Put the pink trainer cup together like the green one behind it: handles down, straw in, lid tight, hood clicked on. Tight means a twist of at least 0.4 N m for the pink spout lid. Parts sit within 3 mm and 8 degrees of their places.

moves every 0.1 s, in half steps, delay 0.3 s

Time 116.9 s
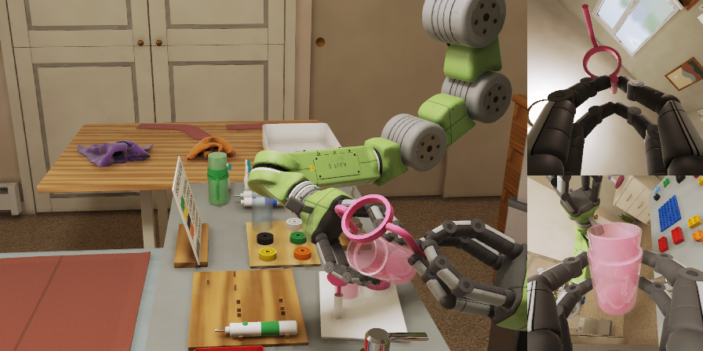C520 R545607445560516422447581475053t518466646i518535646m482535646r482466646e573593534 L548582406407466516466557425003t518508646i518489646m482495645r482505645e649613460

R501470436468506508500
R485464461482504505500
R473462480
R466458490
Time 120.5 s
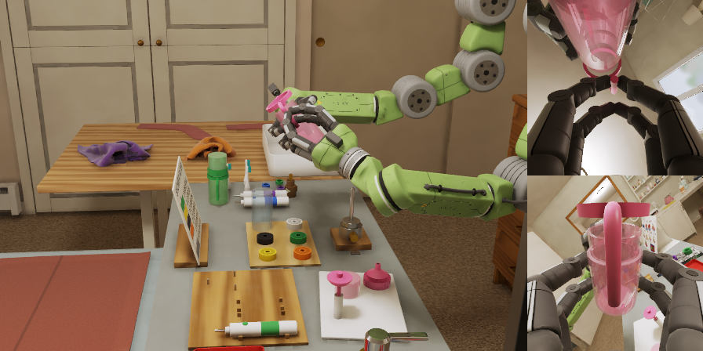C520 R522591576496493400422563498053t518466646i518535646m482534646r482466646e604591644 L517582559437466570427557461003t518508646i518489646m482495645r482505645e630613542

B484477465
B489485476
B495492488
hold
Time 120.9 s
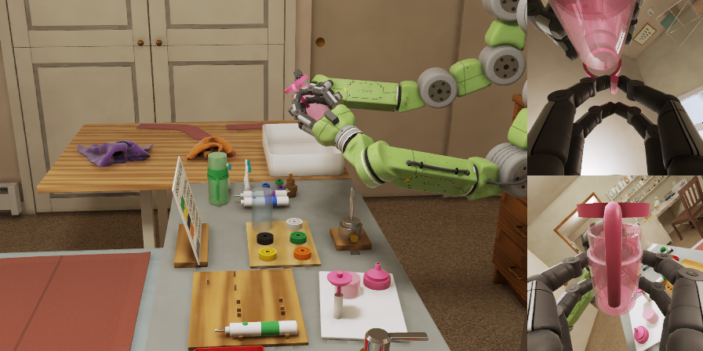C520 R532590610481493402423562510053t518466646i518535646m482534646r482466646e621591663 L525582594448466578422556473003t518508646i518489646m482495645r482505645e633613559

hold
hold
hold
hold
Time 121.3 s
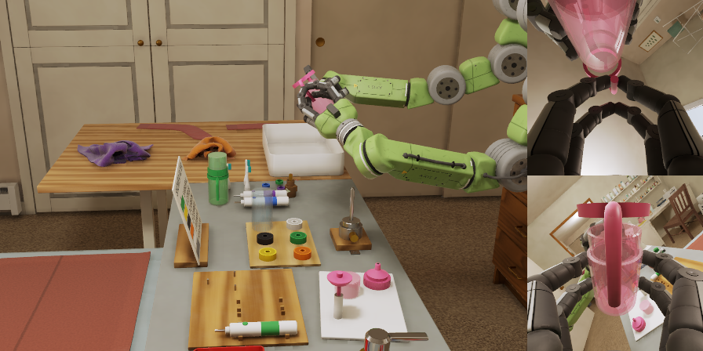C520 R534590617478493403423563513053t518466646i518535646m482534646r482466646e624591666 L527582601450466580421557475003t518508646i518489646m482495645r482505645e633613561

hold
hold
hold
hold
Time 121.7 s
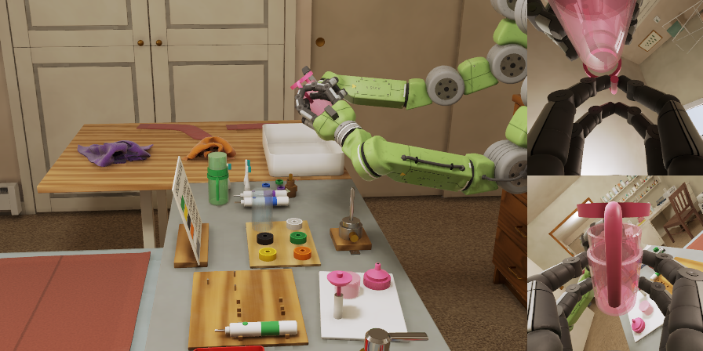C520 R534590617478493403423562513053t518466646i518535646m482534646r482466646e624591666 L526582601451466580421557475003t518508646i518489646m482495645r482505645e634613561

hold
L504504500503498499500
L511506502
L513510501
